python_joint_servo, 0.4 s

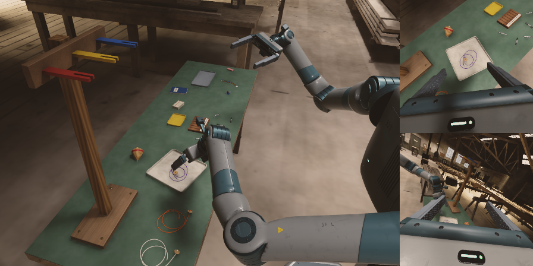R joints 0 54 49 99 122 -79 119, 496 -548 467, 69 72 -7, 70 -64 30, 128. L joints 67 0 -78 82 -134 67 34, 675 -224 157, 40 -42 -81, -72 -69 0, 128. Torso joints 743. Camera 554 589 921, 8 -79 -61, -99 -12 3
right.servo_j([-0.002, 0.951, 0.849, 1.735, 2.133, -1.381, 2.072])
right.gripper.move(0.128)
left.servo_j([1.171, 0.004, -1.360, 1.434, -2.336, 1.177, 0.601])
left.gripper.move(0.128)
torso.move(0.743)

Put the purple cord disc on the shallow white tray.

finish()
